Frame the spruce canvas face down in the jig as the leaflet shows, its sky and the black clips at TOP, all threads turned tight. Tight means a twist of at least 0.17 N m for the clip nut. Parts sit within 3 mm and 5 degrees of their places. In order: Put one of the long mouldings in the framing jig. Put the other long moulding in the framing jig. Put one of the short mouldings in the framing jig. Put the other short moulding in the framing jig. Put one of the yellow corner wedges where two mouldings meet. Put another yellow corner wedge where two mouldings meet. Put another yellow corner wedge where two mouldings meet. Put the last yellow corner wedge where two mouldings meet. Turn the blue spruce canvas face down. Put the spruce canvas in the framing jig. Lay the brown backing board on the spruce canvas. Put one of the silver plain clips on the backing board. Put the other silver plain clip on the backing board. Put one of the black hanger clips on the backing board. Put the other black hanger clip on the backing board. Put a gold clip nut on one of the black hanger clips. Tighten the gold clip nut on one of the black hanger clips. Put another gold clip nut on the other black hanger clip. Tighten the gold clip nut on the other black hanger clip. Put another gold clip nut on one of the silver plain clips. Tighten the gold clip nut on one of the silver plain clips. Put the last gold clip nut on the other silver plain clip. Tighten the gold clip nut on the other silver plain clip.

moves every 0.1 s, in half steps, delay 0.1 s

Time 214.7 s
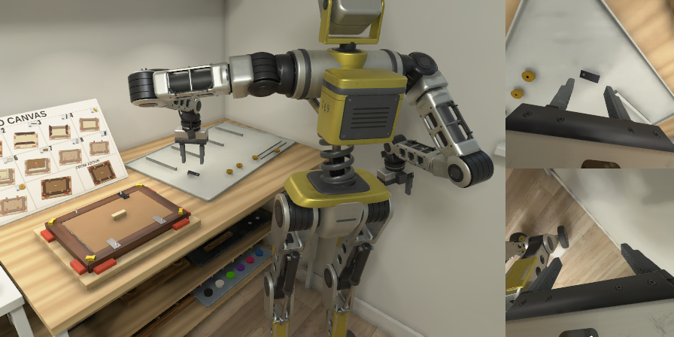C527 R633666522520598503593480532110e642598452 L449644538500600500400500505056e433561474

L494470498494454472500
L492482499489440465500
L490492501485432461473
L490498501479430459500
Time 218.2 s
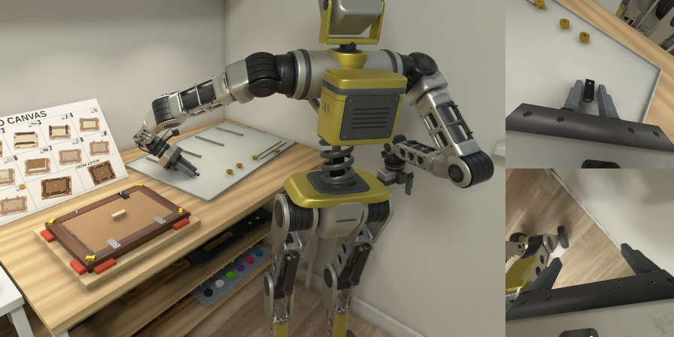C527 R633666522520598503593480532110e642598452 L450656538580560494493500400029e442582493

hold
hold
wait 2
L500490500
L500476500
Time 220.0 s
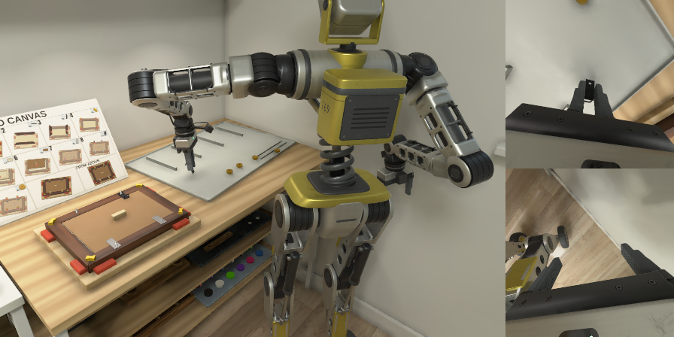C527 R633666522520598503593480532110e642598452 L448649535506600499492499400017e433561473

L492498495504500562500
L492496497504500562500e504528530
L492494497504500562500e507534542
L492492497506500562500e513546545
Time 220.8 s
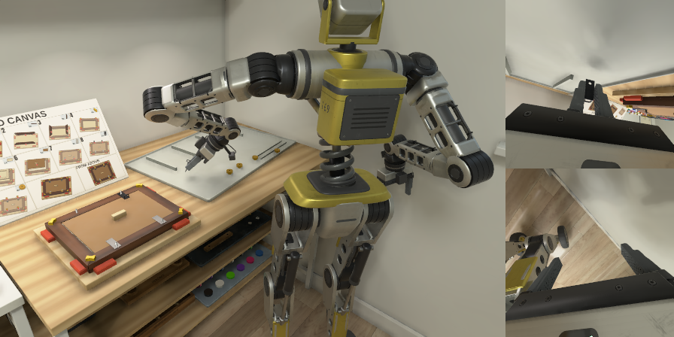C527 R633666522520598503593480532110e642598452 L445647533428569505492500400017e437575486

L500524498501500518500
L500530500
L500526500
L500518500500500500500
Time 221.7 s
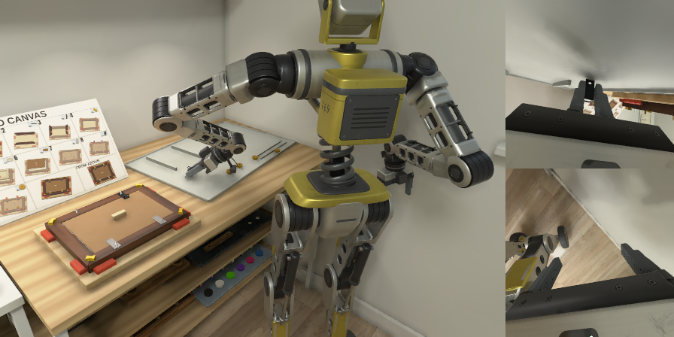C527 R633666522520598503593480532110e642598452 L445654533420560506492500400017e441583490

hold
hold
hold
hold
L506490502
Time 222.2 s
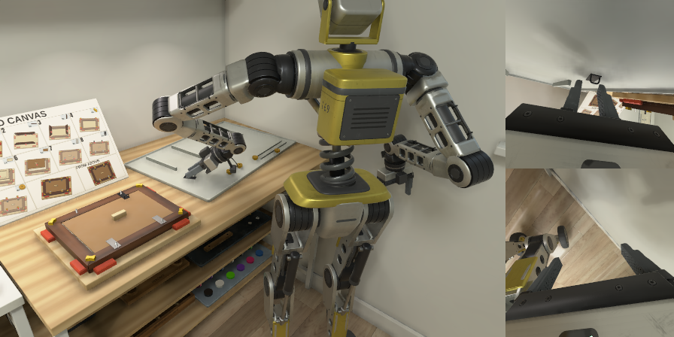C527 R633666522520598503593480532110e642598452 L445654533420560506492500400029e441583490

L512480499
L520470499
L524466498
L522470498
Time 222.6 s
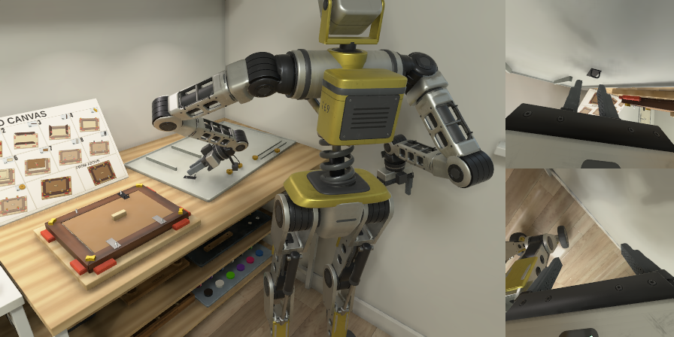C527 R633666522520598503593480532110e642598452 L447650533420560506492500400029e441582491

L514480499
L506490500e499494508
hold
hold
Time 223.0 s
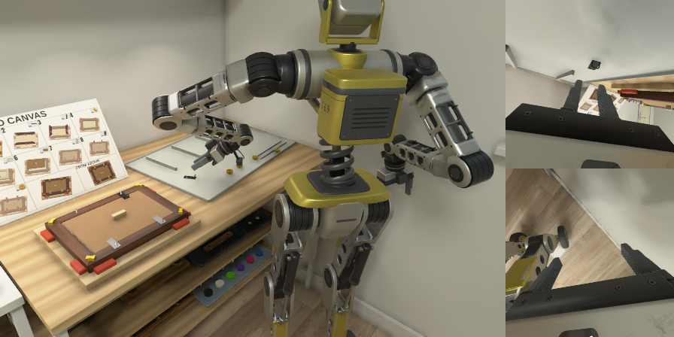C527 R633666522520598503593480532110e642598452 L451645533420560506492500400029e441582492

hold
hold
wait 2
L502498500499500490500
L504494500498500478500
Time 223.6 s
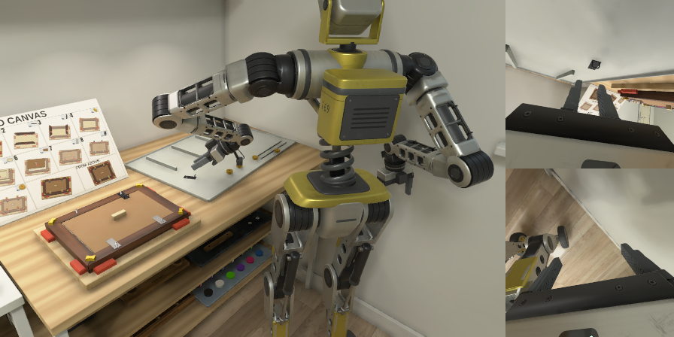C527 R633666522520598503593480532110e642598452 L451645533422562506492500400029e441581491

L506484500497500462500
L508478499496500446500
L506474500493500432500
L502476498493502424500
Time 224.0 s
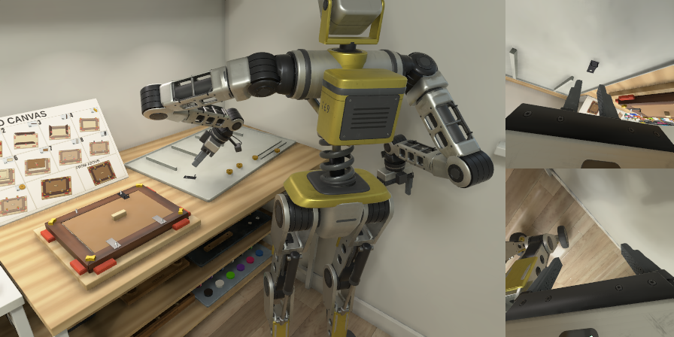C527 R633666522520598503593480532110e642598452 L452642532444583504492499400029e436573485

L486488499493506426500
L468506500493508434500
L466528502497508452500
L478542502500504470500
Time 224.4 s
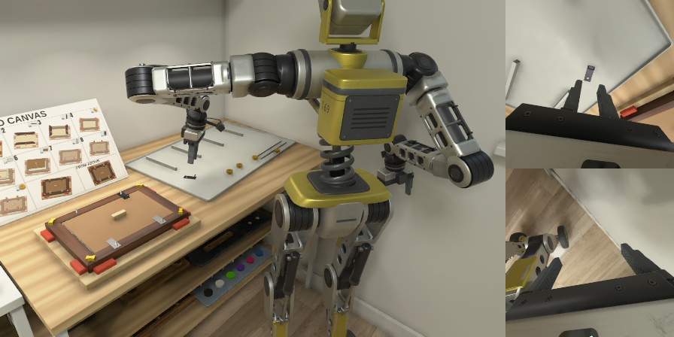C527 R633666521520598503593480532110e642598452 L448641532490600500488499401029e433557471

L492540501499502486500
L498528500
L500514498500500498500
hold
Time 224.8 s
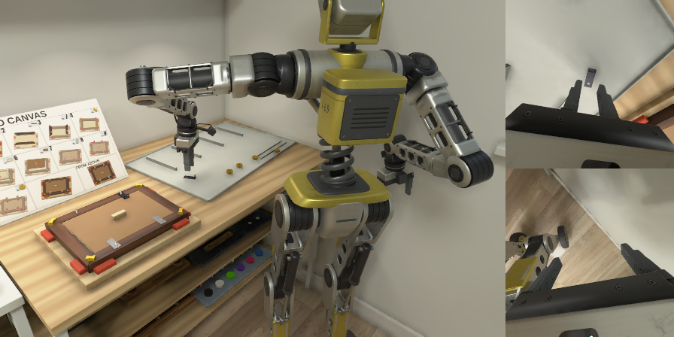C527 R633666522520598503593480532110e642598452 L446648533500600500486500401029e433558471

hold
hold
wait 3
L500508502
L500516502500502502500
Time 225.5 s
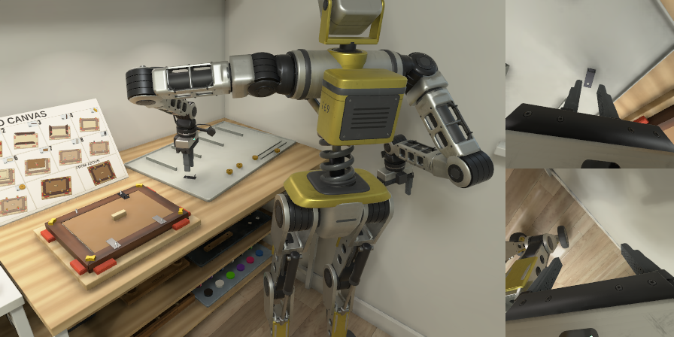C527 R633666522520598503593480532110e642598452 L446648532501600500486500401029e433558471

L500528500
L500534500
L500534500
L502526502
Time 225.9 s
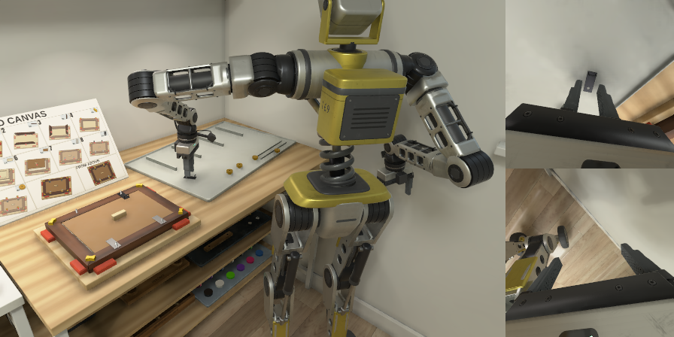C527 R633666522520598503593480532110e642598452 L446654533500600500485500401029e433561473

L500518500
L500512500
L500506500
hold
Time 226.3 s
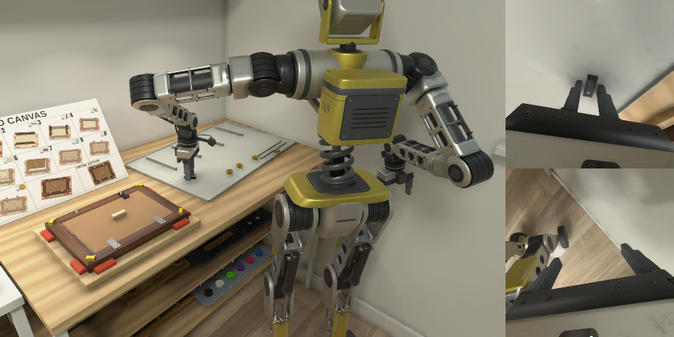C527 R633666521520598503593480532110e642598452 L446658533500600500485500401029e433563474

hold
L500502500500502500471
hold
L500502500500500500500
hold
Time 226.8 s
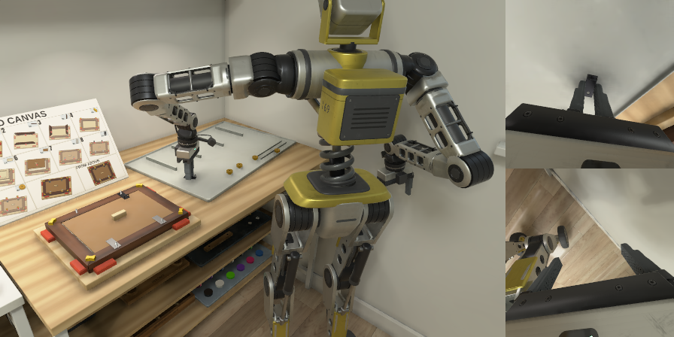C527 R633666522520598503593480532110e642598452 L446658533500600500485500401017e433563474

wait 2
L500490500
L500474500
L500452502
L498438496
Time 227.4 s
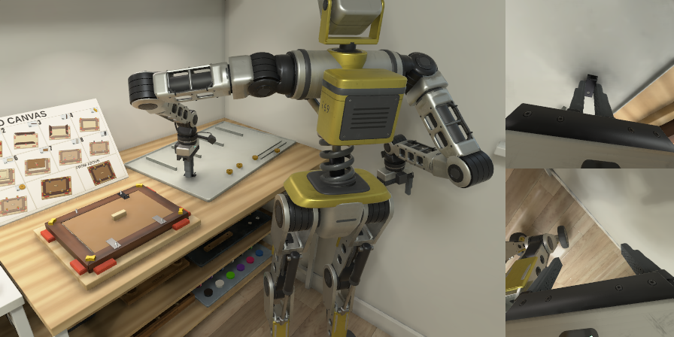C527 R633666522520598503593480532110e642598452 L446654533500600500485500401017e433562473

L487430485500504500500
L470434470500508500500
L448454448500512500500
L431474429500514498500
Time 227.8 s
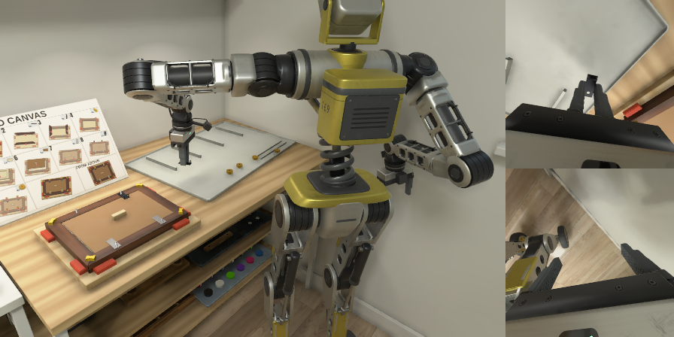C527 R633666522520598503593480532110e642598452 L442640528499600500481500402017e433553466

L420488418500516498500
L418494416500518500500e518456449
L416494418498518502500
L418494418498518500500
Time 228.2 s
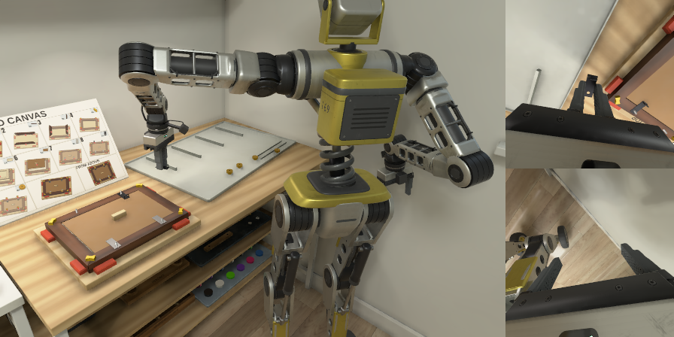C527 R633666522520598503593480532110e642598452 L425638511500600501469500405017e436541454

L418496414498520500500
L418496416500520502500
L416494416500518502500
L416492416500518500500
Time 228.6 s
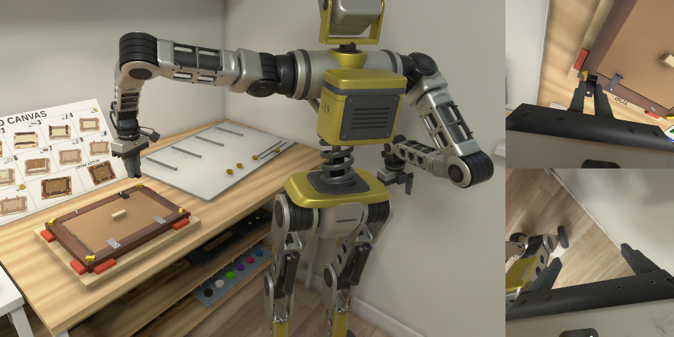C527 R633666522520598503593480532110e642598452 L407637493500600500456500410017e440536448

L418494416500520500500
L418494418500520500500
L420496419498520500500
L424496425498518502500
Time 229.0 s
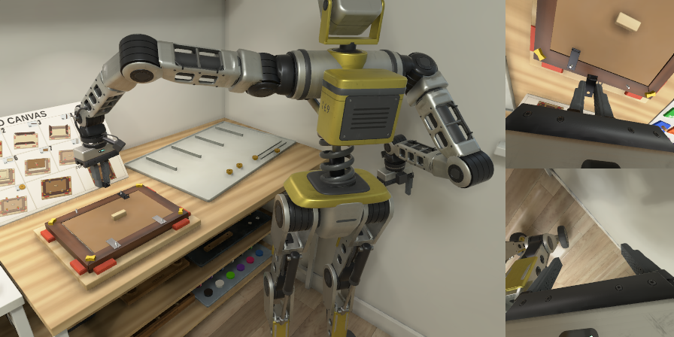C527 R633666521520598503593480532110e642598452 L388635473500600500443500418017e440538446

L437500434500514502500
L450506447500512500500
L468512468
L483514485498504502500
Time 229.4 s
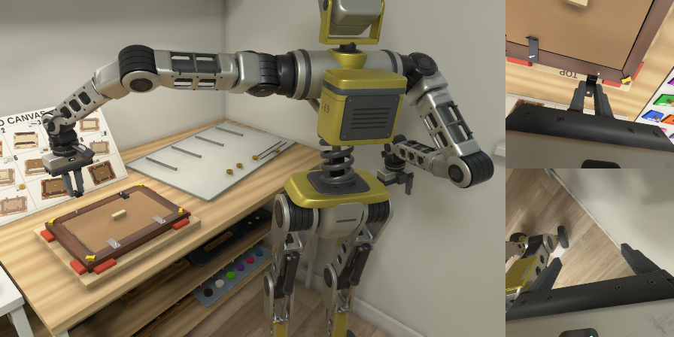C527 R633666521520598503593480532110e642598452 L377636462500600501437501422017e438543449

L494508494
L498502498
hold
hold
hold
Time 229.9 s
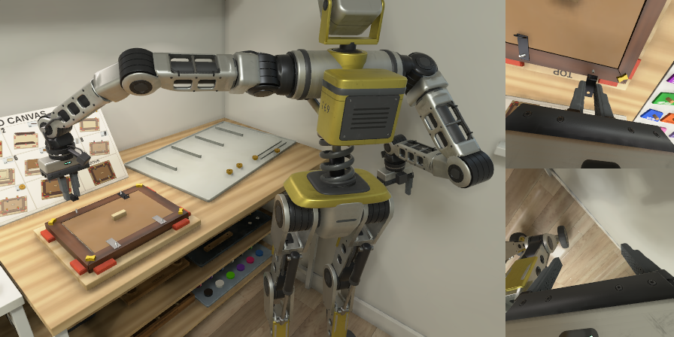C527 R633666522520598503593480532110e642598452 L376637461499600500436499423017e437545451

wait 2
L511504489
L521510478500500498500
L524520472
L522526476
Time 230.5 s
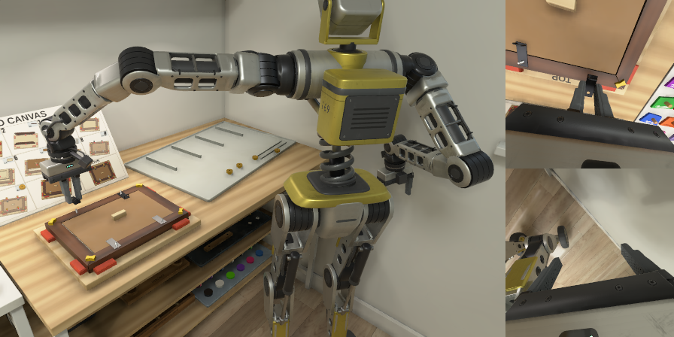C527 R633666522520598503593480532110e642598452 L379639458500600500436500423017e438544449

L515528487
L504524496
L500518500
L500512500
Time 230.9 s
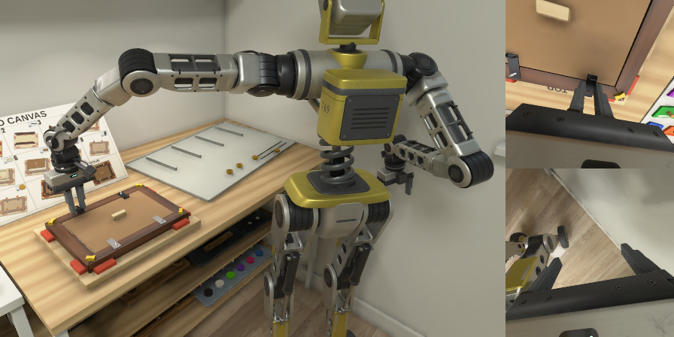C527 R633666522520598503593480532110e642598452 L381644456500600500436500423017e438545449

L500506500
hold
hold
hold
L500506500
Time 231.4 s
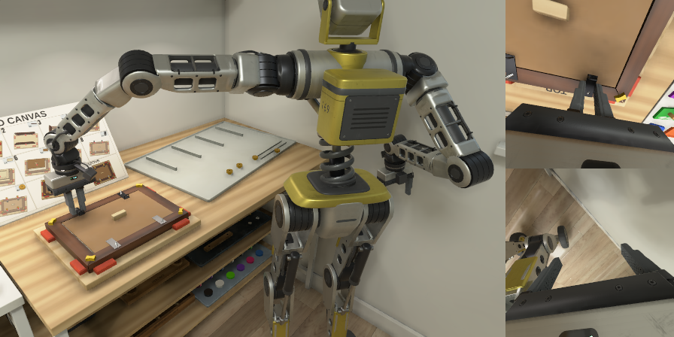C527 R633666522520598503593480532110e642598452 L381646455500600500436500423017e438546450

L500510500
L500512500
L500510500
hold
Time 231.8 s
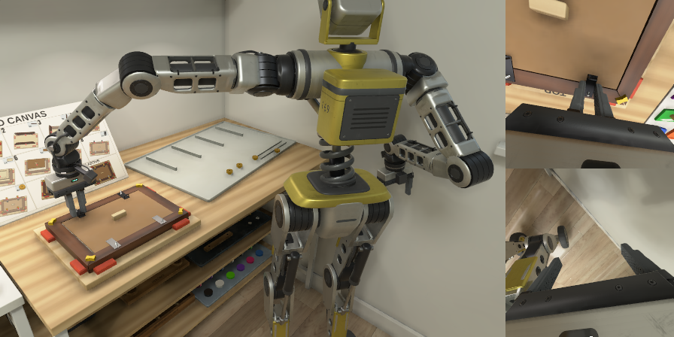C527 R633666522520598503593480532110e642598452 L381648455500600500436500423017e437547451

hold
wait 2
L500500500502500500512
hold
hold
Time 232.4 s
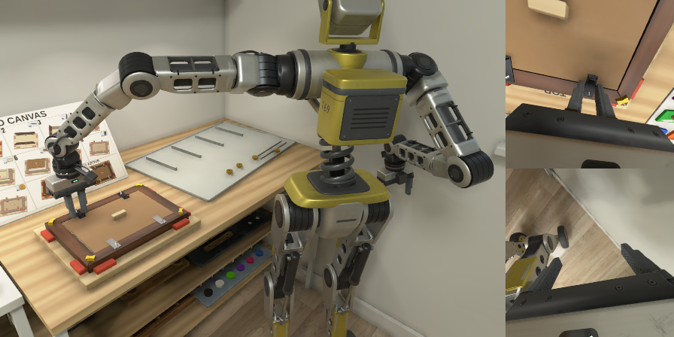C527 R633666522520598503593480532110e642598452 L381648456500600501436501423029e437547451

hold
hold
L500486500
L502472502
L511460507
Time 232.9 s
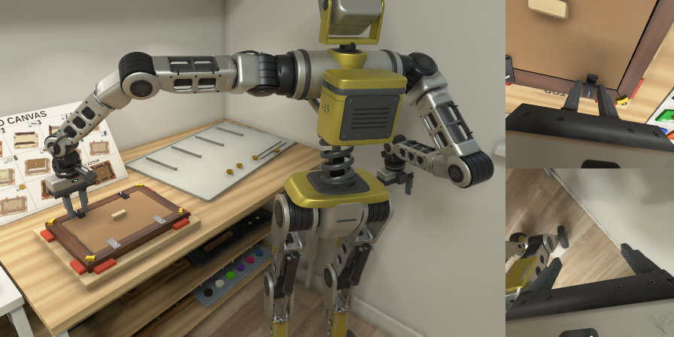C527 R633666522520598503593480532110e642598452 L381647456500600501436501423029e437547450

L523456518500496498500
L545466539498490498500e522458468
L569482561500488500506
L584494574500486500500
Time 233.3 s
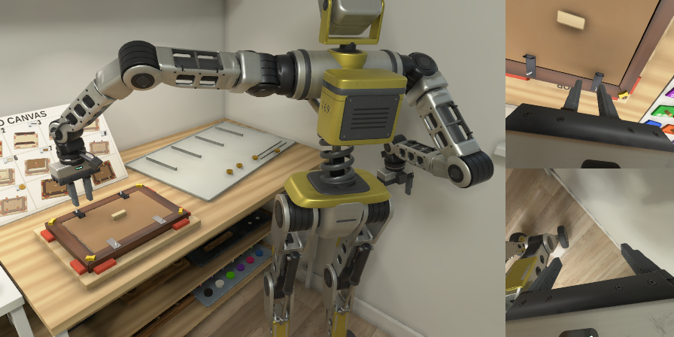C527 R633666521520598503593480532110e642598452 L388638462500600500440500420029e442537443

L590500576500484500500
L592502580500482500500
L592502580500482498500
L592502578500482498500
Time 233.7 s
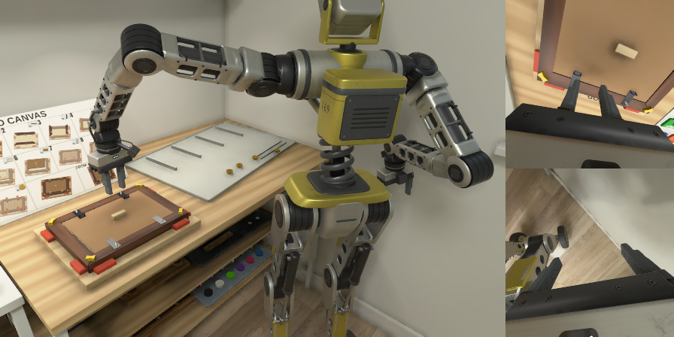C527 R633666522520598503593480532110e642598452 L405638476500600500448500415035e443531444

L590502578502482498500
L590502578502482500500
L592502578500482500500
L592502578500482498500e481534521
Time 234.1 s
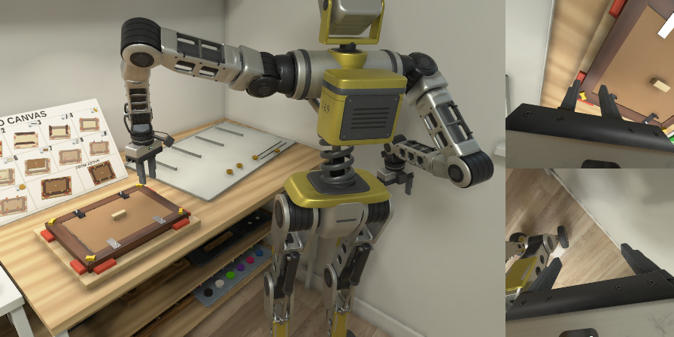C527 R633666522520598503593480532110e642598452 L424638493500600500459500409035e441529448

L590502578500482498500
L590500580500482500500
L592502578500482500500
L590502578500484500500
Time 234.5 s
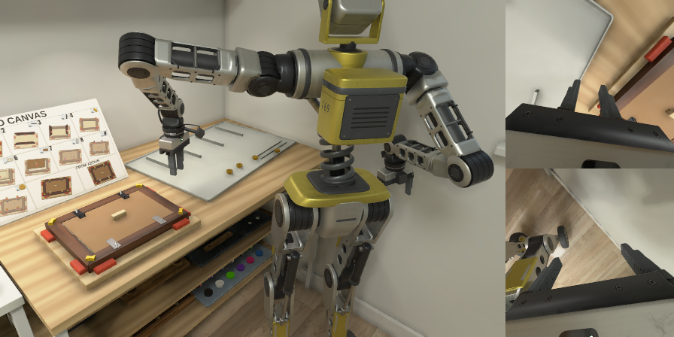C527 R633666521520598503593480532110e642598452 L443639509500600499470500404035e437538454

L590502578500484500500
L590502578500482500500
L590502578500482500500
L588502576500484500500
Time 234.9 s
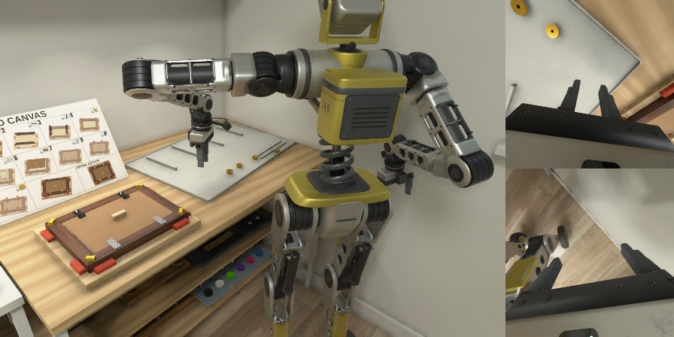C527 R633666522520598503593480532110e642598452 L465639528500600499484499401035e433560472

L581508570500484500500
L564522556500488500500
L545536537502492500500
L523536518e512524527
